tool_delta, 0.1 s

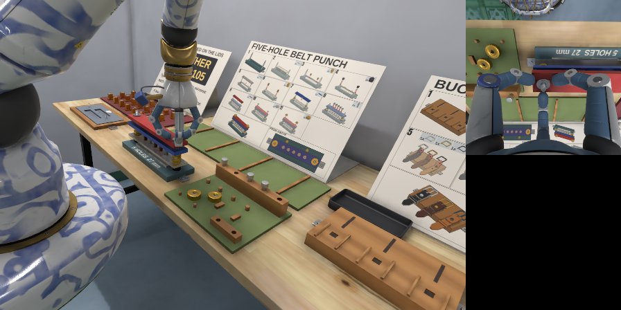R -106 291 643, 0 100 0, -25 0 97, 31, tips 0 -24 132, 20 12 132, -20 11 132. Base. Camera 386, 4 44 90, 99 -10 0

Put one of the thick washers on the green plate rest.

R500500501500500500496t500503500i497498500m503499500 B500500500
